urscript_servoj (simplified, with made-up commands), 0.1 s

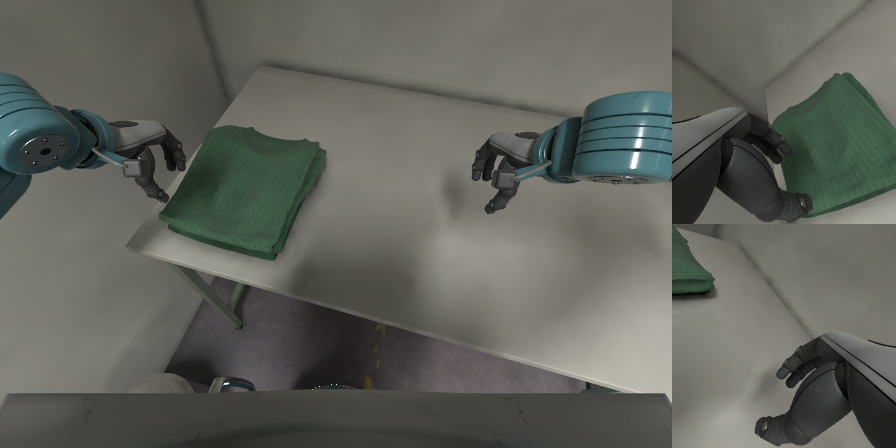R joints 104 63 -112 134 -134 68 -98, 428 -237 1038, 0 0 -100, 100 -1 0, 50, tips 15 14 124, 22 79 126, 4 79 126. L joints 33 53 -26 128 42 -88 42, 449 271 1037, 0 0 -100, -100 6 0, 50, tips 15 -14 124, 21 -79 125, 4 -79 125. Torso joints 381. Base. Head 0 57. Camera 115 2 1424, 54 0 -84, 0 -100 0
right: servoj([1.8188, 1.1072, -1.9611, 2.3352, -2.3360, 1.1874, -1.7047])
right: rq_move(122)
right: set_thumb([0.015, 0.014, 0.124])
right: set_index([0.022, 0.079, 0.126])
right: set_middle([0.004, 0.079, 0.126])
left: servoj([0.5765, 0.9207, -0.4559, 2.2343, 0.7248, -1.5382, 0.7274])
left: rq_move(122)
left: set_thumb([0.015, -0.014, 0.124])
left: set_index([0.021, -0.079, 0.125])
left: set_middle([0.004, -0.079, 0.125])
set_torso([0.381])
set_base([0.000, 0.000, 0.0000])
set_head([0.0003, 0.9984])

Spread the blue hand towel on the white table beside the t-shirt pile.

right: servoj([1.8188, 1.1102, -1.9614, 2.3361, -2.3367, 1.1859, -1.7058])
right: set_thumb([0.015, 0.015, 0.124])
right: set_index([0.021, 0.079, 0.126])
left: servoj([0.5777, 0.9197, -0.4571, 2.2363, 0.7233, -1.5408, 0.7289])
left: set_index([0.021, -0.080, 0.125])
set_base([-0.008, -0.043, -0.0202])
